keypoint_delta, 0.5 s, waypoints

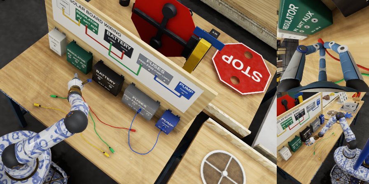R -84 1447 835, -5 59 80, 5 81 -59, 5, tips 0 -10 145, 11 5 146, -9 4 146. Base. Camera 1523, 18 86 47, 98 -21 0

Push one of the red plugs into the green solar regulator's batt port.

R417489542587500486577492494t500501500i493498496m506499497 B500500500
